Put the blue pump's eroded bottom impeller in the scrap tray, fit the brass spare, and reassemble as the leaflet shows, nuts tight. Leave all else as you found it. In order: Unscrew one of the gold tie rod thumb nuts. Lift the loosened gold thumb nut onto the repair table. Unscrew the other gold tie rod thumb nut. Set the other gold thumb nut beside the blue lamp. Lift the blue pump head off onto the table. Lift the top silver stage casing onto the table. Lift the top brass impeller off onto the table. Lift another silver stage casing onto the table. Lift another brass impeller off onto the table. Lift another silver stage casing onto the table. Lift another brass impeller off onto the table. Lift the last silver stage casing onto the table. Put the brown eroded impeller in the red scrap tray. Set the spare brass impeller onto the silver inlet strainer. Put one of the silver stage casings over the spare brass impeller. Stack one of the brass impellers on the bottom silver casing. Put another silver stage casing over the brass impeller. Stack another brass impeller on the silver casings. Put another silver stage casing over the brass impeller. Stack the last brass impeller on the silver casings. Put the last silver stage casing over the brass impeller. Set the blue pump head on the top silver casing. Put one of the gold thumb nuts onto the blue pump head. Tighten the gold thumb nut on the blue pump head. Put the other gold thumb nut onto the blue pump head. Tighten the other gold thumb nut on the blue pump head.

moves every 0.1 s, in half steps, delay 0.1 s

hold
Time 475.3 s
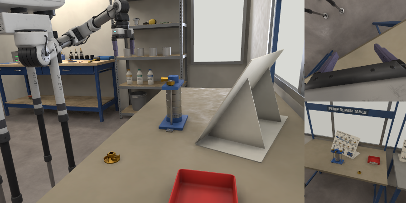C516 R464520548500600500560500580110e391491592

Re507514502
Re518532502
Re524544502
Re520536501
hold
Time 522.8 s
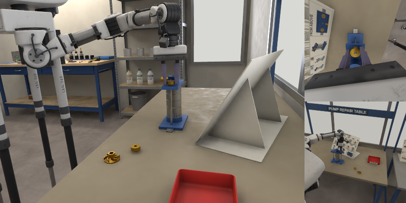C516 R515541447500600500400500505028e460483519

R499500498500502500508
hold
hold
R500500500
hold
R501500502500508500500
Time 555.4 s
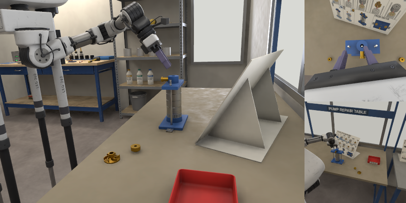C516 R515529462555583489479501402050e443492550

hold
R499502498498502501500
hold
hold
R510520498
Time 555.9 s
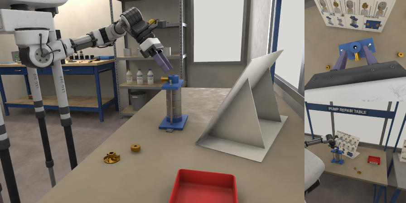C516 R515531460555582483471500404050e443494551

R519540495
R523546494
R521538494
R512522498
R504508499
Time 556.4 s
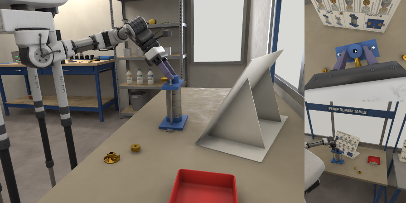C516 R520540459555582483471500404050e446499549

hold
R500500500500500500480
hold
hold
hold
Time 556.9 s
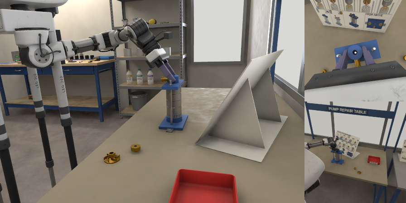C516 R520540459555582483471500404040e446499549

hold
hold
R500478500
R500456500e497472497
R500444500
R501438502
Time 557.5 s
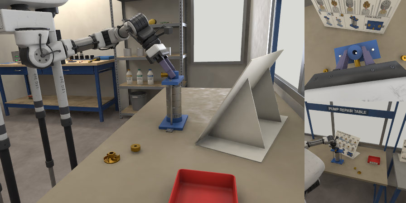C516 R520533459555582483471500404040e446495549

R512430510
R530426523
R552454543e499486496
R572488557e501508502
R580518562e505524502
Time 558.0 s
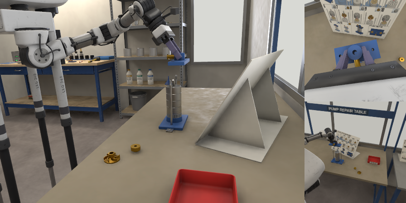C516 R531520467555582483471500404040e445492548

R575538560e507532502
R566558552e509538501
R557572545e509544501
R545586537e507548502
R534594528e505554502
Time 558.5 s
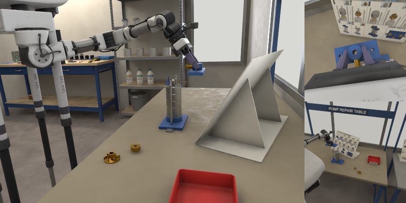C516 R549537481555582483471500404040e447503548

R524598519e506556500
R517602513e503552501
R512606508e500550500
R507602506
R503588501
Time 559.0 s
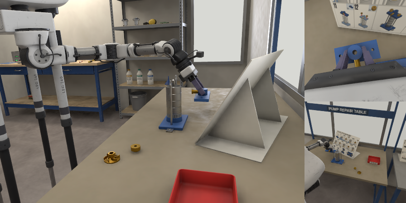C516 R554565484555582483471500404040e448517548

R500572500
R499550498
R498532501500500500514
R498514501
hold
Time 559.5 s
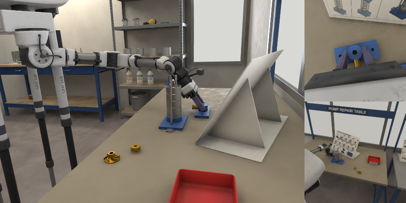C516 R554578484555582483471500404045e448524547

hold
hold
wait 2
R500470500
R499436498500500500512
R497412497e503450503
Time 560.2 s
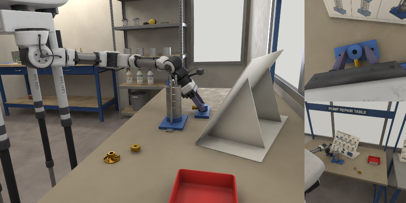C516 R554574484555582483471500404054e448521548

R492402496e503438503
R485396493
R476398487
R468402482
R457410475
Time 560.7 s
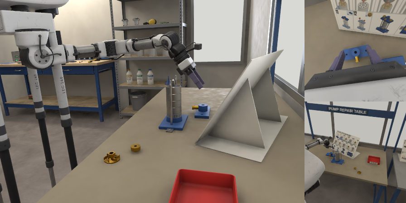C516 R550547482555582483471500404066e447507549

R441422468e485448510
R430436462
R419454455
R412474452
R411494450e488480507
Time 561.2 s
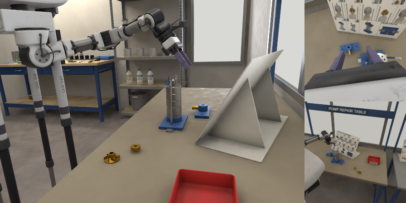C516 R531529472555582483471500404066e442496552

R412514453e489486506
R426546461e494506507
R446572469
R470576481
R488560492
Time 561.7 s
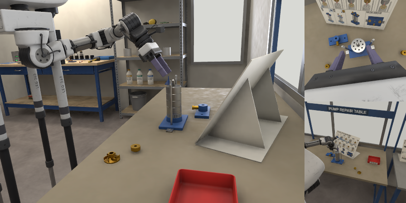C516 R512539462555582483471500404066e441499554

R497534497
hold
hold
hold
R518510496
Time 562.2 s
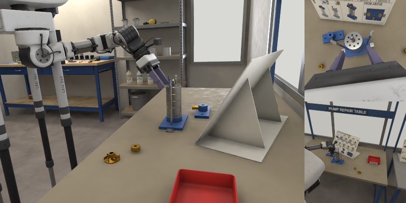C516 R511545461555582483471500404066e441502554

R535518491
R540522487
R534518489
R519510495
hold
